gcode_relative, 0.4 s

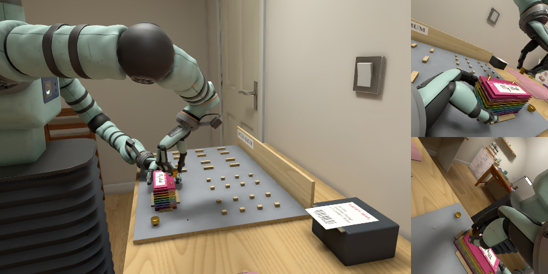R 376 -197 125, 0 1 -100, -99 -14 0, 13, tips 13 24 105, 21 50 106, 5 50 105. L 363 -72 45, -11 -93 -34, -99 11 1, 72, tips 13 3 104, 18 -82 105, 3 -81 105. Base. Camera 271 -861 392, 27 93 -27, 96 -29 -4

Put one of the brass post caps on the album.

T1 G91 G1 X-4.9 Y20.7 Z-4.8 A-0.3 B0.1 C21.1 S0.6
T2 G91 G1 X0.0 Y0.4 Z0.1 A0.0 B0.0 C0.0 S72.0
